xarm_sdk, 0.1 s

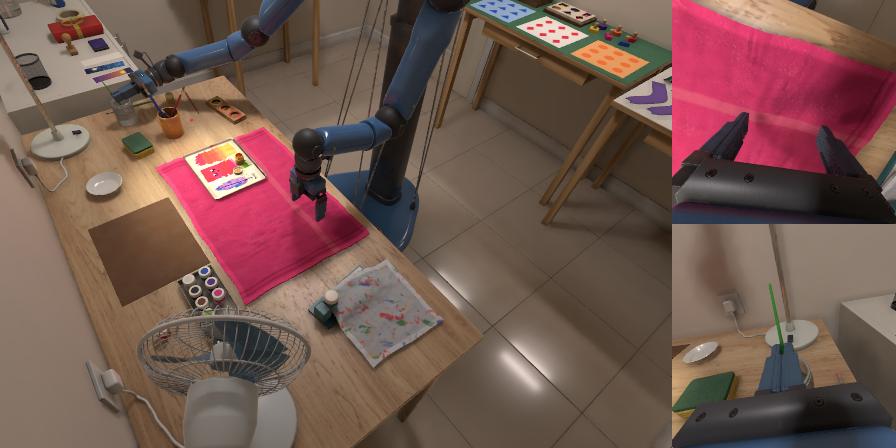R 724 -557 855, 99 -4 -17, -4 -100 0, 4. L 531 201 802, 0 0 -100, 0 100 0, 94. Base. Camera 1043 797 1656, -47 -44 -76, -73 69 5
right.set_servo_cartesian([723.6, -556.9, 854.6, -179.5, -80.3, -2.8])
right.set_gripper_position(37)
left.set_servo_cartesian([531.1, 201.0, 801.5, 180.0, 0.0, -180.0])
left.set_gripper_position(850)
base.move(0.0, 0.0, 0.0)

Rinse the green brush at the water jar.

right.set_servo_cartesian([723.9, -562.4, 854.9, -177.6, -80.2, -4.7])
right.set_gripper_position(4)
left.set_servo_cartesian([531.0, 201.0, 801.6, 180.0, 0.0, -180.0])
